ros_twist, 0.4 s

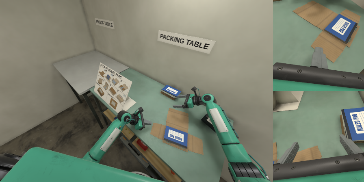R 694 -197 997, 29 77 -57, 93 -37 -2, 110. L 488 -6 948, 28 -77 -57, -94 -34 0, 0. Base. Camera 136 16 1592, 71 15 -69, 20 -98 0

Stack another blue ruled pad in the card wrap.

right_twist: {linear: {x: 0.226, y: 0.003, z: 0.029}, angular: {x: -0.01, y: -0.01, z: -0.20}}
right_gripper: {position: 0.110}
left_twist: {linear: {x: 0.000, y: 0.000, z: 0.000}, angular: {x: 0.00, y: 0.00, z: 0.00}}
left_gripper: {position: 0.000}
cmd_vel: {linear: {x: 0.000, y: 0.000}, angular: {z: 0.000}}
